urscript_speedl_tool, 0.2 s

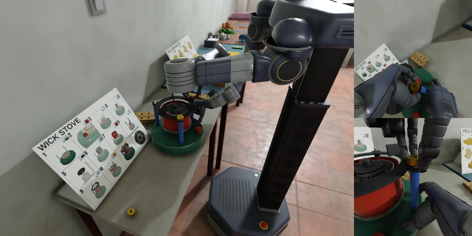R 52 629 843, -51 80 -32, -60 -6 80, 76, tips 15 1 124, 23 92 126, 6 92 125, -10 41 66, -21 39 59. L 54 488 850, 0 100 0, 98 0 -22, 32, tips 15 -23 125, 24 -70 126, 6 -70 125, -10 -40 66, -21 -39 60. Base. Camera 700, -3 59 80, 100 4 0

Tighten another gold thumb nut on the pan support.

speedl(in_tool([0.000, 0.000, 0.000, 0.00, 0.00, 0.00]), a=5) # right
rq_move(58) # right
set_thumb([0.000, 0.000, 0.000]) # right
set_index([0.000, 0.000, 0.000]) # right
set_middle([0.000, 0.005, -0.002]) # right
set_ring([0.000, 0.000, 0.000]) # right
set_little([0.000, 0.000, 0.000]) # right
speedl(in_tool([0.002, -0.004, 0.003, 0.00, 0.00, 0.00]), a=5) # left
rq_move(170) # left
set_thumb([0.000, 0.000, 0.000]) # left
set_index([0.000, 0.000, 0.000]) # left
set_middle([0.000, 0.000, 0.000]) # left
set_ring([0.000, 0.000, 0.000]) # left
set_little([0.000, 0.000, 0.000]) # left
set_base([0.000, 0.000, 0.00])
